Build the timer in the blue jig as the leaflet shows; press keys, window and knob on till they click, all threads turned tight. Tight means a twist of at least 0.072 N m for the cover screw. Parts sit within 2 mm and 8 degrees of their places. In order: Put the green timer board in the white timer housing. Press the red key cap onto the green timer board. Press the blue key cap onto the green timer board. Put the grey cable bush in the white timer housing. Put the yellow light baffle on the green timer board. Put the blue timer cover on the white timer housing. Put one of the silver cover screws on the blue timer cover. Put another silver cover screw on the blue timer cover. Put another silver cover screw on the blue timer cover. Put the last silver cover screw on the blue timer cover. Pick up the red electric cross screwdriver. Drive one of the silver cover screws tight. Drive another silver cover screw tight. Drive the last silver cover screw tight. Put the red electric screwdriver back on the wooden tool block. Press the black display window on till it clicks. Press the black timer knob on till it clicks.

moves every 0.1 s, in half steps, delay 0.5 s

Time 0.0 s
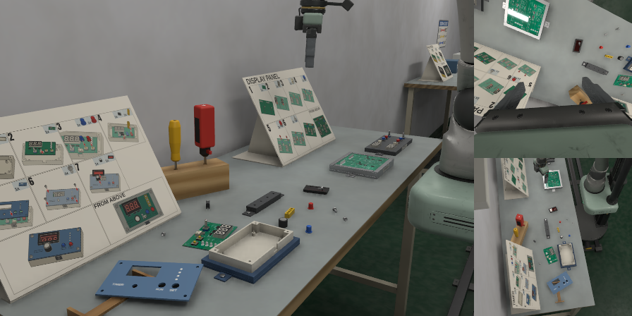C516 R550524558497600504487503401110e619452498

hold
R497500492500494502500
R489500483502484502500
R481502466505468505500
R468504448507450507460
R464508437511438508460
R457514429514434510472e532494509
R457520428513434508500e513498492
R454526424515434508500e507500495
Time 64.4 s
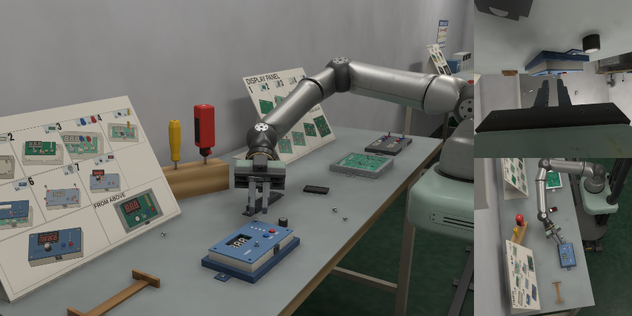C516 R512589463493542410600502493015e576533576

R585510530562496497500e552362349
R585514530564496497500e551390339
R583516528564496497500e548420343
R579518527560496495500
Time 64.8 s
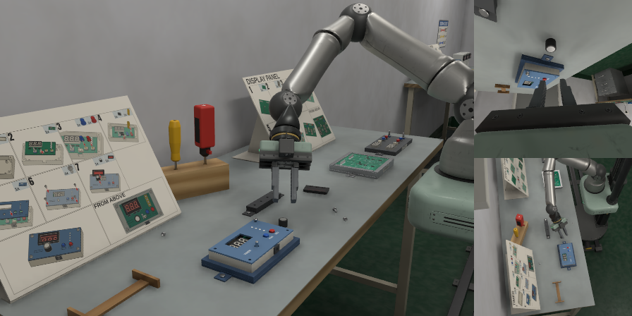C516 R528586468494575434600504496026e582497565

R568518524554496496500
R549514517542498498500
R532508509528498498500
R515506506514498498500
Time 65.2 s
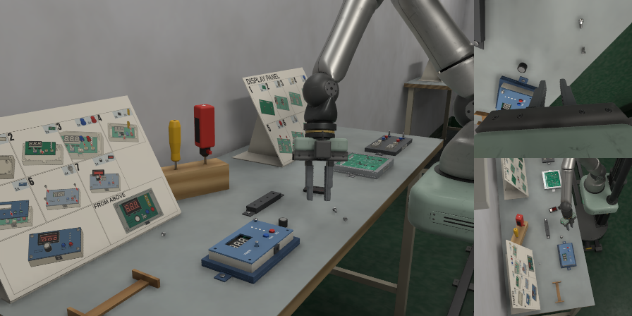C516 R546589475497597475600503500026e592467534

R504504501
hold
hold
R500500500
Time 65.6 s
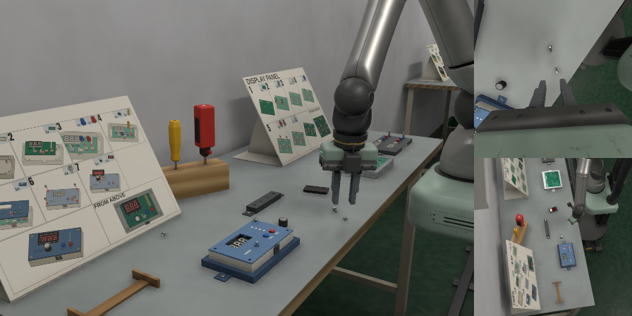C516 R560592479499599510600501502026e599460510

hold
R500504500
R502512500
R502522500
R502532500500498500500
R502536502
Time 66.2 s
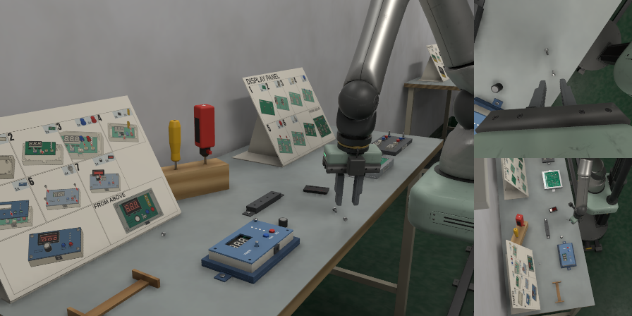C516 R561592480500599514600500503026e598460508

R500534502
R500526500
R500514500
R500506500
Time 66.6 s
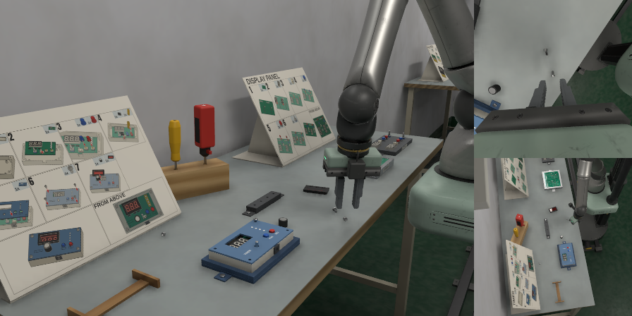C516 R561594480500599514600500503026e596461507

hold
hold
hold
R500500500500498500474
